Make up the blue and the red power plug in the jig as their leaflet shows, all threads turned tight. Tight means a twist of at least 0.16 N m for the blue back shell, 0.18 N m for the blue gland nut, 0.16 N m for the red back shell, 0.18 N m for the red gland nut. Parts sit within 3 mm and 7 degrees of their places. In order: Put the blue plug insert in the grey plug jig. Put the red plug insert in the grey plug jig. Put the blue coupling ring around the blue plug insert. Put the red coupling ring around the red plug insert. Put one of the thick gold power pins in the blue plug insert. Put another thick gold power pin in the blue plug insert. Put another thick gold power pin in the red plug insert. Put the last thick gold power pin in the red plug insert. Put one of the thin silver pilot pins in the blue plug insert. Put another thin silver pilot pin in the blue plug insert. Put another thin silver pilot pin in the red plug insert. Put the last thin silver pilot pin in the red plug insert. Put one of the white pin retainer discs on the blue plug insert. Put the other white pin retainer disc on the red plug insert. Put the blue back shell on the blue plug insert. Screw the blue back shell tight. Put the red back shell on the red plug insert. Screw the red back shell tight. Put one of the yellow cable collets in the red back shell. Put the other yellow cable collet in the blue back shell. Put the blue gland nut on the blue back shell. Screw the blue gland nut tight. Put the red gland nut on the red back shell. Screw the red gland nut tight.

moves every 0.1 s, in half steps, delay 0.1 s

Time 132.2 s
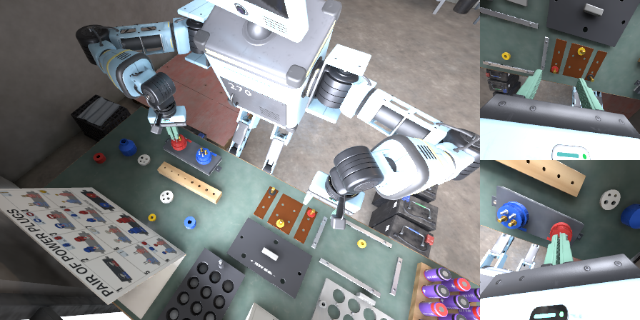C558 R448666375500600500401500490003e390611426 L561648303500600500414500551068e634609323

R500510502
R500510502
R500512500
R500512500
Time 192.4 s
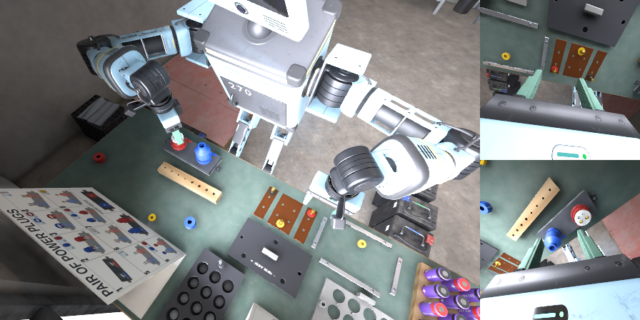C558 R448647364509599504460500592066e392611418 L561648303500600500414500551068e634608323

R393500487504562488500
R398502480502562488500
R401502474502562488500
R405500469500560488500
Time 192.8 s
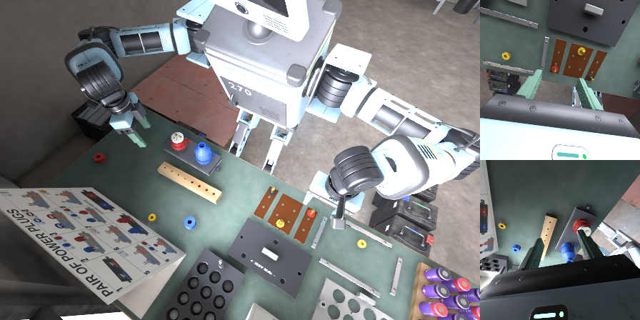C558 R425647360520598499506499600066e388613431 L561648303500600500414500551068e634608323

R410498463497560490503
R410500462495562489500
R411500458493562489500e498500514
R411500454493562491500e499496504
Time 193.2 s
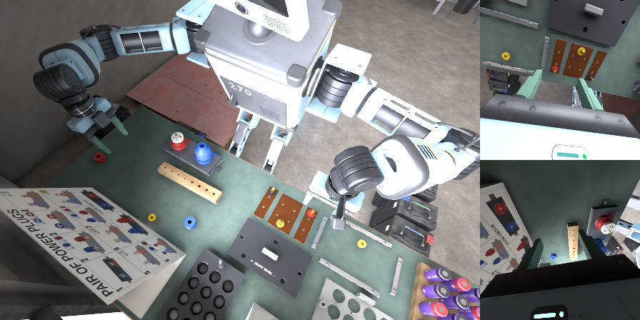C558 R405647352526595486550499586069e388614435 L561648303500600500414500551068e634608323

R410500449491562491500e501498496
R408502447491562493500
R407498445489562494500
R405500443489560494500
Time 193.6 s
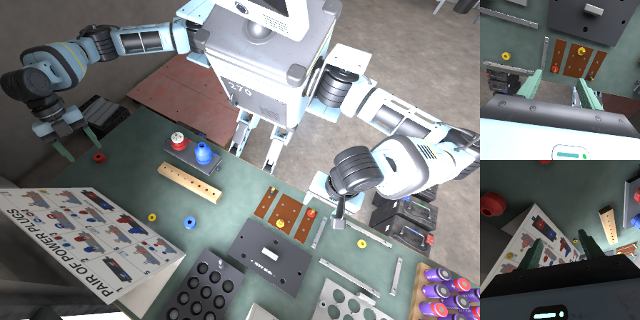C558 R385647341521592468584499554069e388614432 L561648303500600500414500551068e634608323

R399502440486560496500
R392508437486562498500
R390518436486560500500
R397542442488554500500e520506442
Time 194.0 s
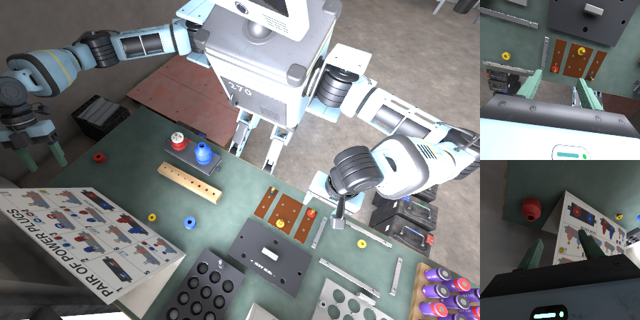C558 R362649328507588453599499512069e391615423 L561648303500600500414500551068e634608323

R412566450490546503503e522514444
R446574468494534503500
R478570485495520503500
R495552495
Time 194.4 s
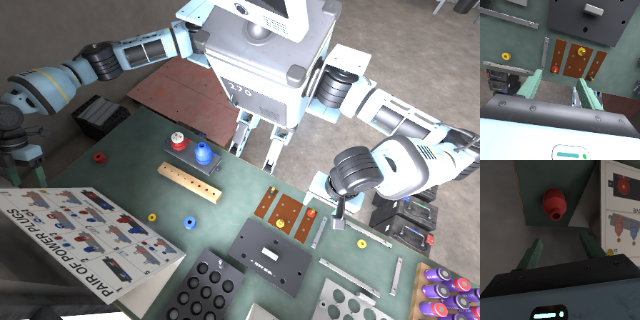C558 R349663321493586449599499486072e394620415 L561648303500600500414500551068e634609323

R500530498
R500512498
hold
hold
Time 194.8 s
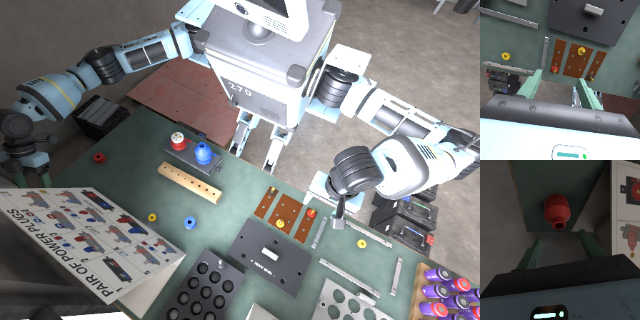C558 R349667321492585448599500485072e394622415 L561648303500600500414500551068e634609323

hold
hold
R504524501
R508548503
R505566505
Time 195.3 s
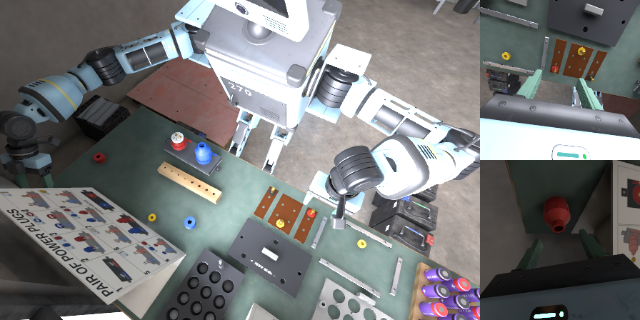C558 R350673321492585449599500485072e394625416 L561648303500600500414500551068e634609323

R502568502
R500558500
R500538498
R500518500
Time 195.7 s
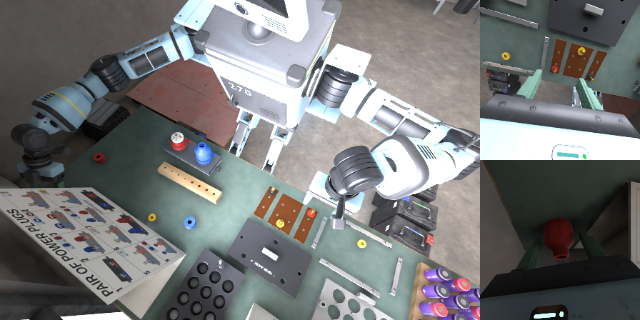C558 R350684321493585448599500485072e396630415 L561648303500600500414500551068e634609323

hold
hold
hold
R500500500500500500460
R500500500500500500460
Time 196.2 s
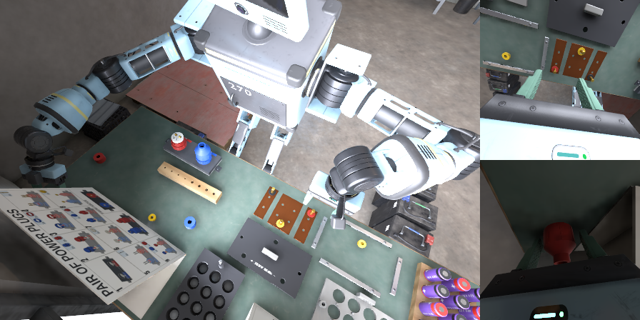C558 R350685322492585448599500485065e396631415 L561648303500600500414500551068e634609323

R500500500500500500460
R500500500500500500490
R500500500500500500490
R500500500500500500490
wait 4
R502470500500494500500
R504436501500486500500
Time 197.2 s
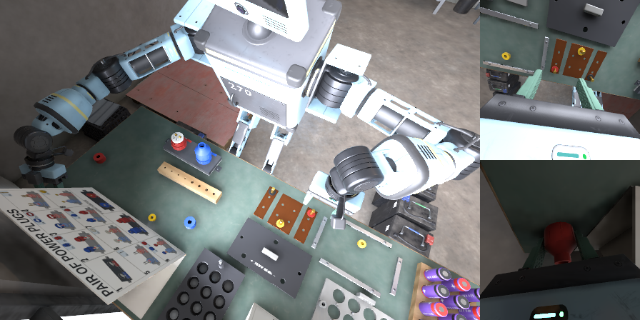C558 R350685322493585449599500486055e395630415 L561648303500600500414500551068e634609323

R511402506500468500500e492452501
R525386511500448500500e495444495
R541380524500432500500e494444497
R562392537500422498500
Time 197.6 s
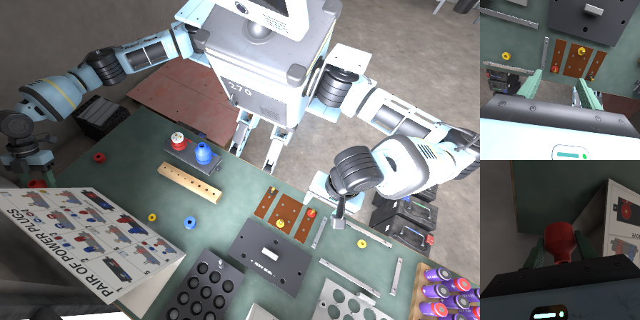C558 R354663323507585448599501515055e394619415 L561648303500600500414500551068e634608323

R583412554500412498500
R599436570500404498500
R610466582502400498500
R613490586502396498500e489506533
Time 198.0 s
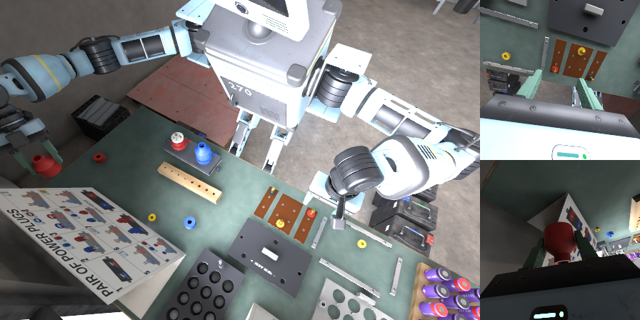C558 R372646336537585464568501573055e391616421 L561648303500600500414500551068e634608323

R615504586502394498500e492512527
R613504586500394498500e493508521
R612506584500394498500e494488517
R610506580502396498500e496464514
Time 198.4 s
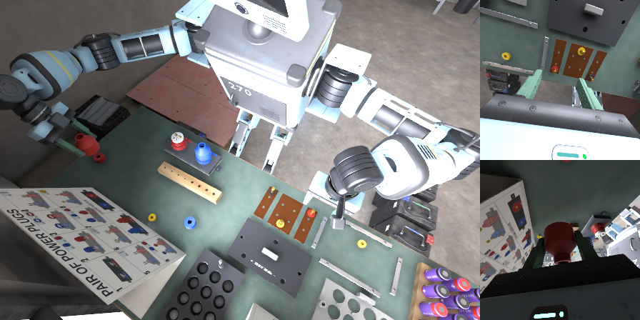C558 R397646354552586500497501600055e389616427 L561648303500600500414500551068e634609323

R613508572502398498500e500448500
R616510564502402498500e506446489
R618512552502408500500e512454471
R618512538500414500500e521460448
